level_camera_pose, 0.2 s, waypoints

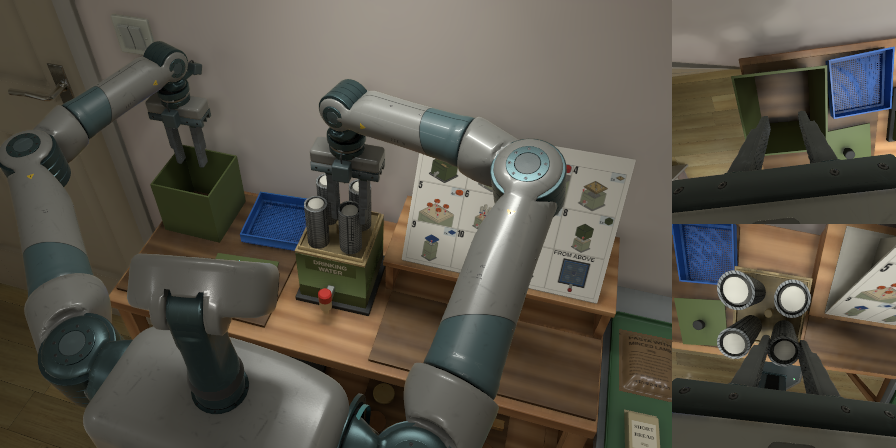R -10 914 903, 0 100 -1, 95 -1 -31, 45. L -378 977 1161, 0 100 0, 96 0 -29, 46. Base. Camera 1175, -3 72 69, 100 4 0
R497729476500600499595499469045 L406744540500600500596500471046 B500500500

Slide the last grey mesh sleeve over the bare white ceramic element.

R498730476500600500595500469042 B500499500
